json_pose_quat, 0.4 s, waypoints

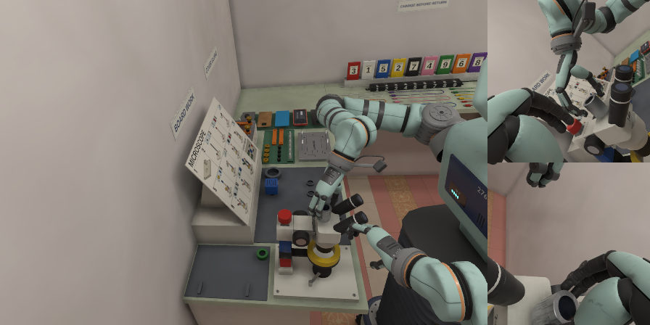R 460 -15 1093, 4 -2 -100, 82 58 3, 40, tips 13 13 104, 18 65 105, 3 66 106. L 420 134 1125, 20 -43 -88, -36 81 -47, 54, tips 12 -6 105, 17 -73 105, 3 -73 105. Base. Camera 623 505 1681, 3 -79 -62, -99 5 -12
{"right": {"position": [0.460, -0.015, 1.093], "rotation": [0.023, 0.459, 0.888, 0.003], "gripper": 0.040, "thumb": [0.013, 0.013, 0.104], "index": [0.018, 0.065, 0.105], "middle": [0.003, 0.066, 0.106]}, "left": {"position": [0.420, 0.134, 1.125], "rotation": [0.053, -0.202, 0.949, -0.236], "gripper": 0.054, "thumb": [0.012, -0.006, 0.105], "index": [0.017, -0.073, 0.105], "middle": [0.003, -0.073, 0.105]}, "base": [0.000, 0.000, 0.000]}

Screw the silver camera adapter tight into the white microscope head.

{"right": {"position": [0.460, -0.016, 1.092], "rotation": [0.025, 0.054, 0.998, -0.006], "thumb": [0.012, 0.013, 0.104], "index": [0.018, 0.067, 0.105], "middle": [0.003, 0.066, 0.105]}, "left": {"position": [0.420, 0.134, 1.124], "thumb": [0.013, -0.006, 0.105], "middle": [0.003, -0.072, 0.105]}}
